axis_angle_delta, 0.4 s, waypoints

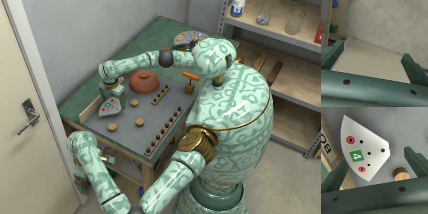R 579 -14 80, 0 0 -100, -99 12 0, 107. L 422 420 169, -1 0 -100, -1 100 0, 110. Base. Camera -15 859 1178, 25 -63 -74, -92 -39 2

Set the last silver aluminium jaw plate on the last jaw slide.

right position: 1.7 -0.3 0.9; rotation: -0.18 -0.98 -0.01 0.2
left position: 0.0 0.0 0.0
base: 0.0 0.0 0.0
